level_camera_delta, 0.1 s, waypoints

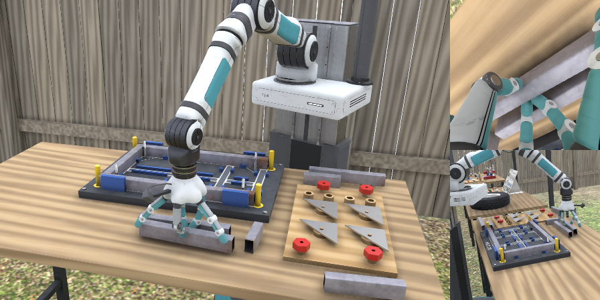R -88 580 971, 0 100 0, 30 0 95, 21, tips 0 -18 146, 112 -36 129, 8 16 145, -8 16 145, -112 -36 129. Base. Camera 597, 1 35 94, 100 -2 0

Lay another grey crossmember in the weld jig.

R500460510500499500486t500531477i500500500m491477485r510476484l500500500 B500500500
